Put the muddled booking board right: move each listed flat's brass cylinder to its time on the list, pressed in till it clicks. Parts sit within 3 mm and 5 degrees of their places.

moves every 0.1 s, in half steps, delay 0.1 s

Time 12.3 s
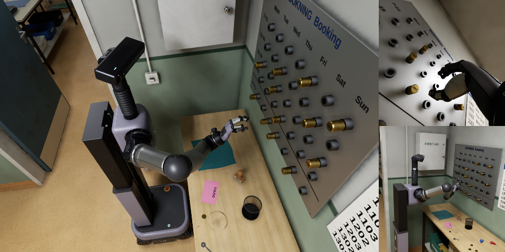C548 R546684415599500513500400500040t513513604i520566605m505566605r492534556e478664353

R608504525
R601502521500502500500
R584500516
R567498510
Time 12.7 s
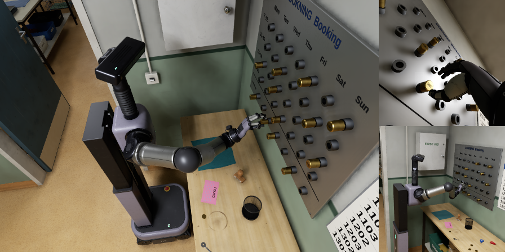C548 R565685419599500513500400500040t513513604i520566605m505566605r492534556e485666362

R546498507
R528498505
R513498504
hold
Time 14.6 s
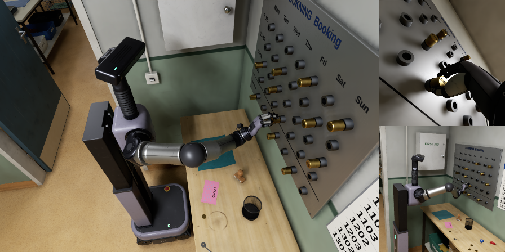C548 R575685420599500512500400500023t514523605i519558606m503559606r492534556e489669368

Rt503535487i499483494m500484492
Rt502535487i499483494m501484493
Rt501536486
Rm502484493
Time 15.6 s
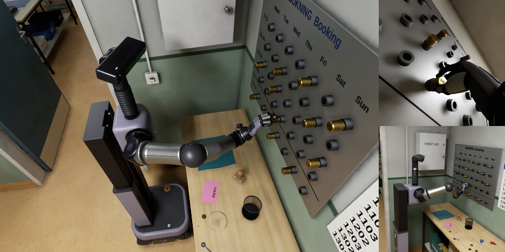C548 R575685420599501512501400500019t514524607i520555605m501557605r492534556e489668367

R435494497e482492469
R418488500
R424478514
R440466532
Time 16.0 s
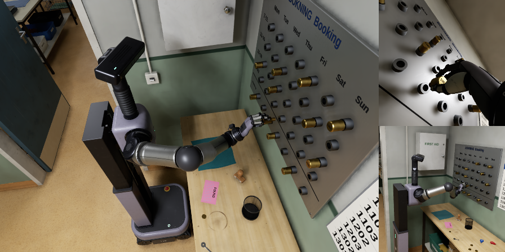C548 R564684419599500512500400500019t514524607i520555605m501557605r492534556e486666363

R459446558499498501500
R470424579
R479410593
R482406598
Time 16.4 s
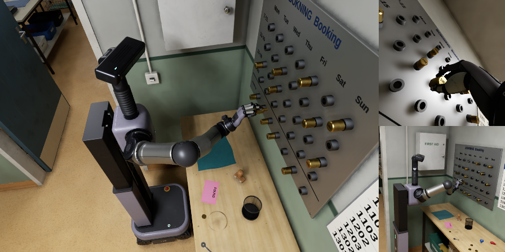C548 R557674429599501513501400500019t514524607i520555605m501557605r492534556e483661364

R485404601499500501500
R486404600
R485402598
R484404600499498501500e491470563
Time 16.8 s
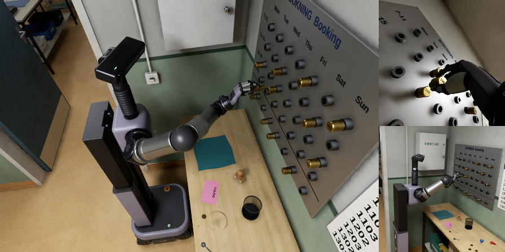C548 R555656448599502512501400501019t514524607i520555605m501557605r492534556e482652378

R484404600
R484404600499498501500
R485404598
R485404598
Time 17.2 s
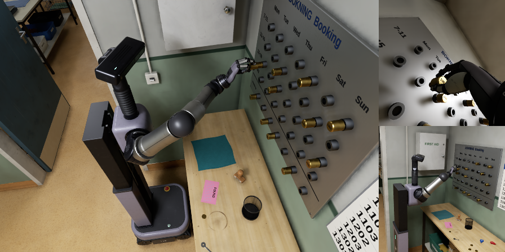C548 R553642462599503513502400501019t514524607i520555605m501557605r492534556e481648386

R483406597499500501500
R486408594
R497420585
R512432572
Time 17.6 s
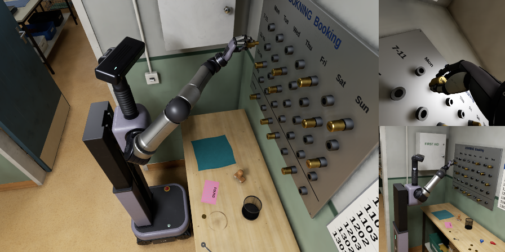C548 R551624481599504513503400502019t514524607i520555605m501557605r492534556e477645405

R531454551499498499500
R546472532
R544486517
R533494506
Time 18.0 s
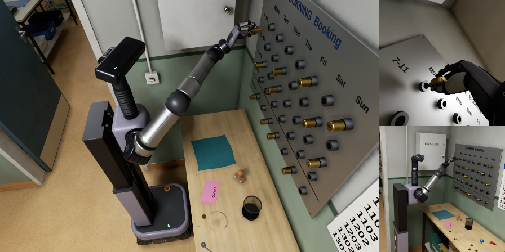C548 R557618488599504513503400502019t514524607i520555605m501557605r492534556e477648413

R514496502500500500500
R504498501
hold
hold
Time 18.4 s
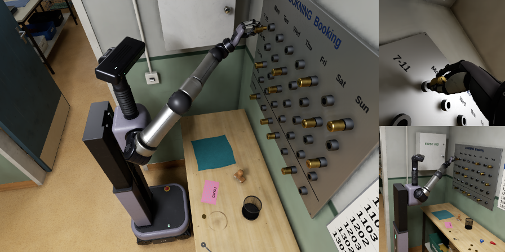C548 R560618488599504513503400502019t514524607i520555605m501557605r492534556e478651417

hold
hold
hold
R497498497
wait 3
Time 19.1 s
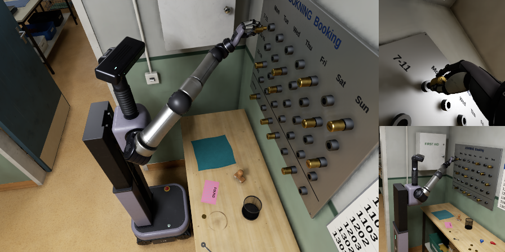C548 R560618488599504513503400502019t514524607i520555605m501557605r492534556e478651417

hold
R500498500
R504498498
R507498498
R510498501
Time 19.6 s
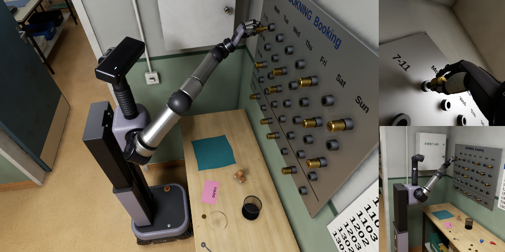C548 R561618488599504513503400502019t514524607i520555605m501557605r492534556e478651417

R513498501
R513500501
R508500500
hold
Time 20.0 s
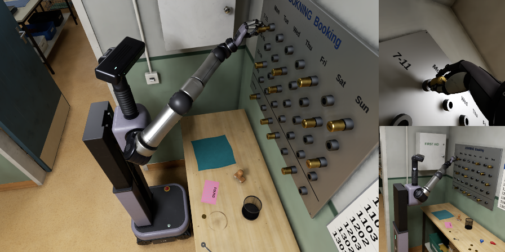C548 R563618488599504513504400502019t514524607i520555605m501557605r492534556e479652418

hold
hold
R503498503
R509498503
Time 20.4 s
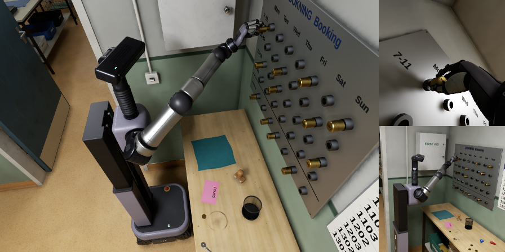C548 R563618488599504513503400502019t514524607i520555605m501557605r492534556e479653418

R516500504500502500500
R520500502
R514500500
R507500498
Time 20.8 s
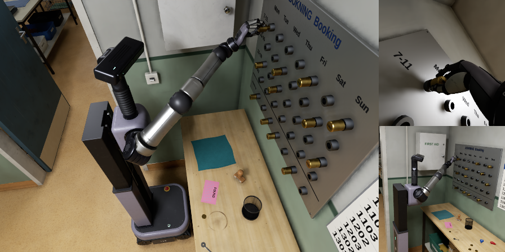C548 R565618489599504513503400502019t514524607i520555605m501556605r492534556e479655421

R499500499
hold
hold
hold
Rt501527491i498488496m502488495
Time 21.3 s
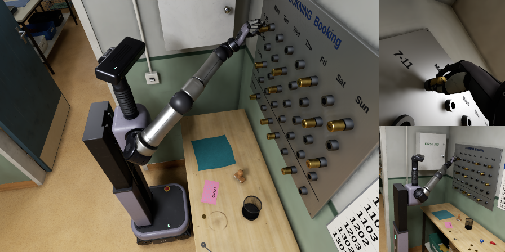C548 R565618489599504513503400502019t514524607i520555605m501556605r492534556e479654421

R496498499t500509498i499496499m501496499
R493498499t500499500i500501500m500501500
R487498499t500498500i500502500m500502500
R476498497t500497500i500503500m499503500
R465498497t500496500i500504500m499504500e498482473
R462502494501500499500t499487498i500512500m501512500
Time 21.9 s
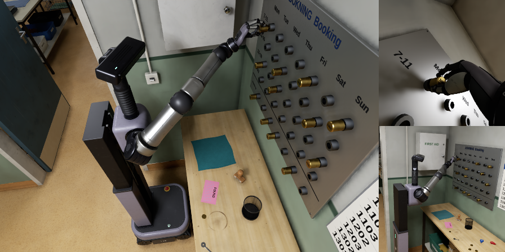C548 R564618488599504513504400502025t514521607i520558605m500559605r492534556e479653419

R466508495503500497500t499490498i500510500m503510500
R480520495503500494500t499494498i500505500m504505500
R489530498503500494500t499499499i500499500m504498500
R496532499t499501499
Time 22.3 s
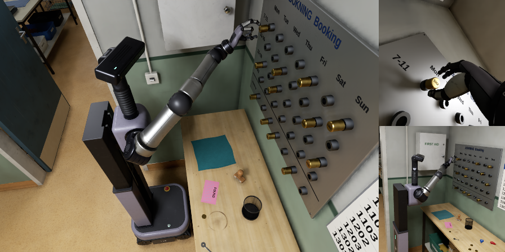C548 R558619487599502513502400501045t513511605i520568605m502569606r492534556e478650415

R501526499
R507514498t500501500
R511504500
R516502501
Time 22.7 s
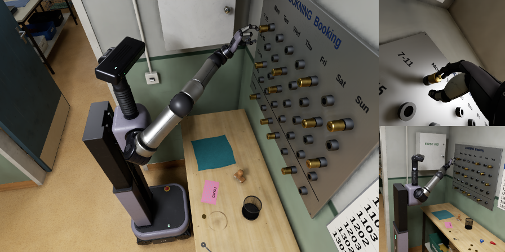C548 R559624487599500513500400500041t513512604i520566605m505566606r492534556e480651414

R520502502
R527506501
R534510499m501500500
R540512499i499501500
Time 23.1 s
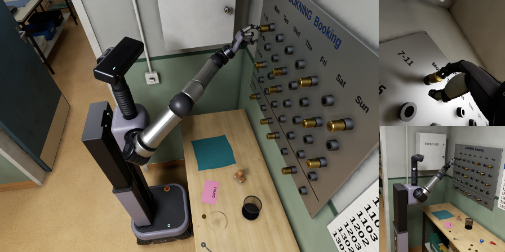C548 R560624487599499513499400500040t513513605i520565605m505565605r492534556e480653415

R544514497500502503500
R545516498m501501501
R544516497
hold
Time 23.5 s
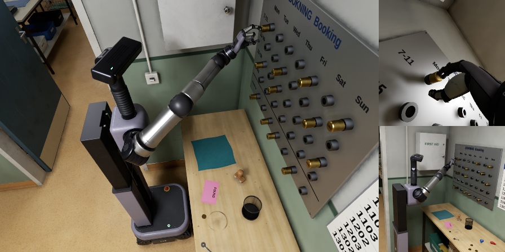C548 R562624487599498513497400500041t513513605i520567605m505566604r492534556e481655417

Ri499499501
hold
Ri499498501m500500502
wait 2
R510506498i499497501
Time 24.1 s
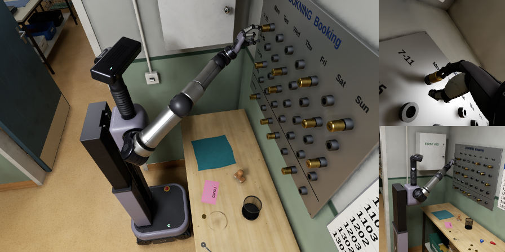C548 R562624487599497513497400500041t513513605i520567605m506566605r492534556e482655417

R484500496
R466502487i498497500
R452504472
R453510442i500500499m500499499
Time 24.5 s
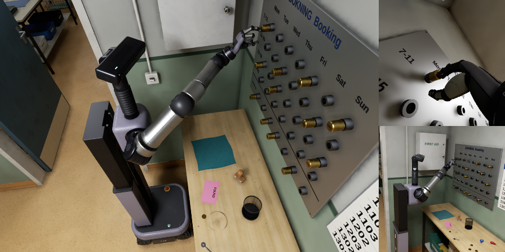C548 R560625486599500512500400500040t513513605i519564606m506566606r492534556e480652414

R470522415i501501499e500476407
R495534391e506486391
R512542379i501501500e505496387
R517544373e500502385
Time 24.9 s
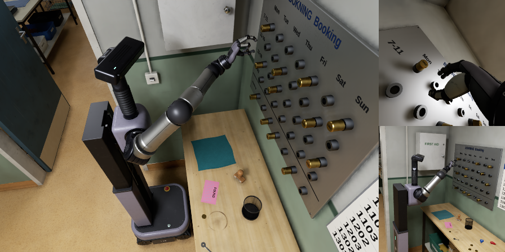C548 R556630468599500512500400500040t513513605i520565605m506566605r492534556e480647395

R514544374
R513540384
R519536397
R533528427
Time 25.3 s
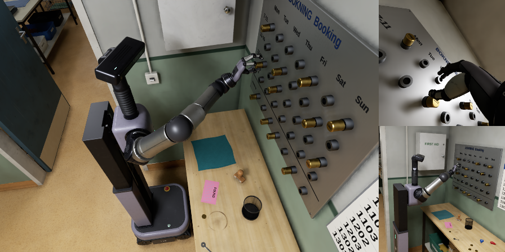C548 R558636450599500512500400500040t513513605i520565605m506566605r492534556e479648381

R548518455
R559510481
R561504499
R550500508
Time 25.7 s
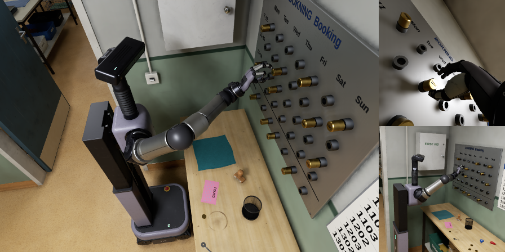C548 R567640441599500512500400500040t513513605i520565605m506566605r492534556e480651374

R534498507
hold
hold
R499498501
